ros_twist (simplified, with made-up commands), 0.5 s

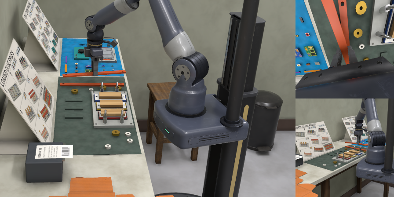R 326 -390 64, -1 1 -100, 6 100 1, 21. Base. Camera 871 1488 900, -36 -82 -44, -93 36 7

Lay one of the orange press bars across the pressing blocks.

twist: {linear: {x: -0.026, y: 0.202, z: 0.059}, angular: {x: 0.01, y: -0.02, z: 1.09}}
gripper: {position: 0.012}
cmd_vel: {linear: {x: 0.000, y: 0.000}, angular: {z: 0.000}}
